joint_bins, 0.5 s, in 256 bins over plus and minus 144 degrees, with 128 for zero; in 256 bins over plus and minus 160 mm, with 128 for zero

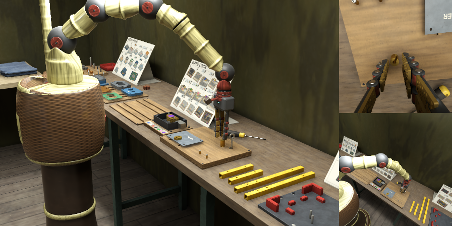R joints 26 52 24 60 0 44 -38, 681 -319 76, 0 1 -100, -19 98 1, 28. Torso joints 410. Base. Camera -19 -1983 801, 25 91 -33, 96 -27 -1

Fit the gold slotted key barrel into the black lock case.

128 129 128 127 128 128 149 54 128 128 128 128
